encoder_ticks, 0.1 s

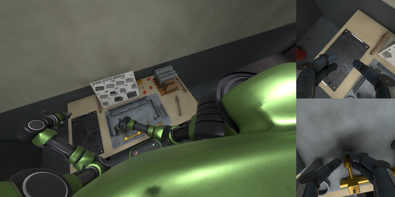R joints -47 2 74 30 -47 130, 350 119 42, 0 -2 -100, -14 -99 2, 18, tips 0 -18 145, 12 16 146, -12 19 146. L joints 33 1 126 36 -99 97, 481 414 356, 32 30 -90, 57 -82 -6, 30, tips 0 24 146, 12 -23 147, -12 -23 147. Torso joints 816. Base. Camera 92 -24 1003, 44 -19 -88, -39 -92 0
1518,2073,2892,2385,1516,3523,18,0,-18,145,12,16,146,-12,19,146,2419,2062,3485,2459,920,3156,30,0,24,146,12,-23,147,-12,-23,147,816,0,0,2048

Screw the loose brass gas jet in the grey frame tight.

1546,2132,2827,2485,1298,3165,17,0,-18,145,12,16,146,-12,18,146,2419,2062,3485,2459,920,3156,30,0,24,145,12,-23,146,-12,-23,146,816,0,0,2048
